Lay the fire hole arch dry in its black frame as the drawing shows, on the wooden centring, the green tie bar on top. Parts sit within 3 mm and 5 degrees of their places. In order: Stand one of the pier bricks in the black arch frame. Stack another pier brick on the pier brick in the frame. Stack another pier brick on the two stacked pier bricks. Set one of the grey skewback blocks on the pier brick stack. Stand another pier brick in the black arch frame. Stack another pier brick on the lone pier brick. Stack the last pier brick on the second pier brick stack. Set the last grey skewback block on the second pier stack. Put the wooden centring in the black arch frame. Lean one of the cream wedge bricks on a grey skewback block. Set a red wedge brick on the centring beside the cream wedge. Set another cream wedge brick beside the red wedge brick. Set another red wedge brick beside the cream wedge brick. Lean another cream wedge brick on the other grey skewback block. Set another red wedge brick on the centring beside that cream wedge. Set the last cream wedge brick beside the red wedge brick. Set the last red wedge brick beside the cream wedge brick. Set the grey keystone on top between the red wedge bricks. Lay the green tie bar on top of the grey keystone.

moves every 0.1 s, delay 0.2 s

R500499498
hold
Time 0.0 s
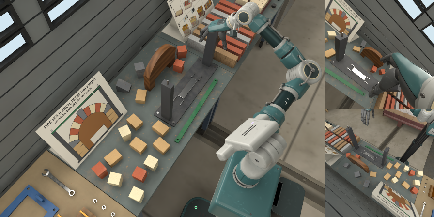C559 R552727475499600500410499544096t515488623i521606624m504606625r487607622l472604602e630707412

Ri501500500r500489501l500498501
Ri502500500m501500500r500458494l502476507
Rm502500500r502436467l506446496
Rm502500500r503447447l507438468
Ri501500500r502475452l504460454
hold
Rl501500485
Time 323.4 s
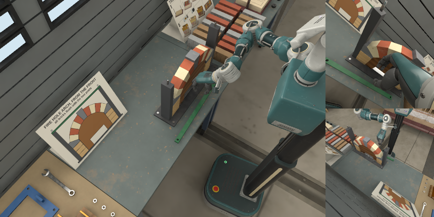C559 R544788448500600500415500552035t515521624i524572625m506572625r490540566l479539559e609744504

R504557506500501500500
R504556507
R503552506e510513494
R503544505e507510495
R502530503e505506497
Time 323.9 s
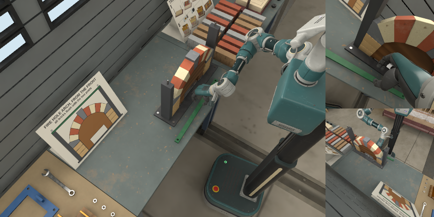C559 R545818451501600500416500554035t515521624i524572625m506572625r490540566l479539559e616753501

R502515501
hold
hold
hold
R500504500
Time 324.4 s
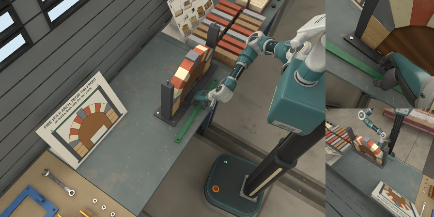C559 R546828452500600500416500554035t515521624i524572625m506572625r490540566l479539559e617755500

R499508502500499500500
R499510502
R499507502
R500504500
hold
hold
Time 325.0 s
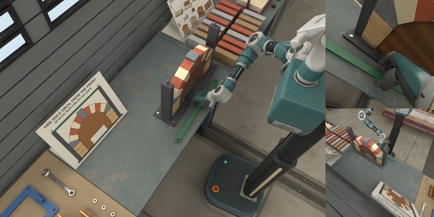C559 R545832454500600500416500553035t515521624i524572625m506572625r490540566l479539559e618755499

hold
R500500499
R500502499
R500503498500500501500
R501503498
R501503499
R501503499
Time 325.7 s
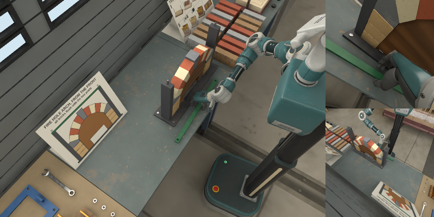C559 R545833453500600500416500554035t515521624i524572625m506572625r490540566l479539559e618756499

R500504499
R500503498
R500503498
R501503499
R501504499
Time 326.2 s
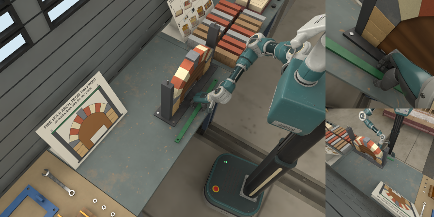C559 R545835454500600500416500554035t515521624i524572625m506572625r490540566l479539559e618757498

R501500499
hold
Rt500500501
hold
hold
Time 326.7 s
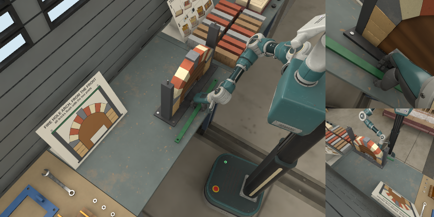C559 R545835453500600500416500554036t515521624i524572625m506572625r490540566l479539559e618757498

hold
Rt500503500i500499500m500498500
Rt500506499i500496500m500496500
hold
Rt500506499i500496500m500496500
Rt500504500i500496500m500496500
Ri500496500m500496500
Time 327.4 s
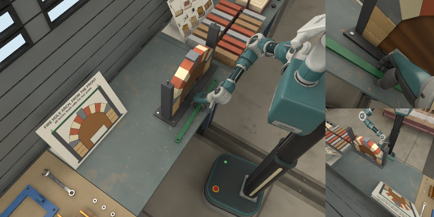C559 R545835453500600500416500554027t515526624i524569625m506568625r490540566l479539559e618757498

Rt500503500i500496500m500496500
Rt500504500i500496500m501500500
Rt500503500i499499500m500499500
Rt501514496i499495498m500494497r500501498l500500498
Rt503523491i498490496m499488495r500500497
Rt503527489i498487495m499487494l501500497
Rt503526490i498487496r500500497
